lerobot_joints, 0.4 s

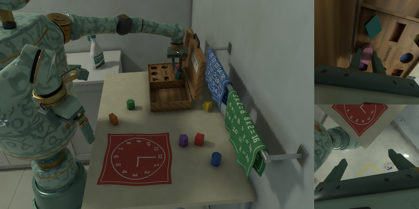R joints 120 68 -90 134 150 -110 34, 320 -236 351, 6 17 -98, 94 -34 0, 110. L joints 76 55 -89 33 123 -87 -74, 484 614 75, 0 -1 -100, -97 -24 0, 27. Torso joints 398. Base. Camera 642 -685 805, -17 78 -60, 98 19 -4
{"right_j1.pos": 120.4, "right_j2.pos": 68.2, "right_j3.pos": -89.7, "right_j4.pos": 133.6, "right_j5.pos": 150.4, "right_j6.pos": -110.3, "right_j7.pos": 33.6, "right_grip.pos": 100, "left_j1.pos": 75.7, "left_j2.pos": 54.9, "left_j3.pos": -88.9, "left_j4.pos": 32.6, "left_j5.pos": 122.6, "left_j6.pos": -87.3, "left_j7.pos": -73.9, "left_grip.pos": 24, "t1.pos": 397.8, "forward.pos": 0.0, "left.pos": 0.0, "turn_left.pos": 0.0}

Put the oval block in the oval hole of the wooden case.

{"right_j1.pos": 119.9, "right_j2.pos": 68.1, "right_j3.pos": -89.8, "right_j4.pos": 133.5, "right_j5.pos": 149.8, "right_j6.pos": -110.0, "right_j7.pos": 33.4, "right_grip.pos": 100, "left_j1.pos": 75.6, "left_j2.pos": 52.9, "left_j3.pos": -91.4, "left_j4.pos": 28.7, "left_j5.pos": 125.1, "left_j6.pos": -86.2, "left_j7.pos": -76.6, "left_grip.pos": 20, "t1.pos": 399.8, "forward.pos": 0.0, "left.pos": 0.0, "turn_left.pos": 0.0}
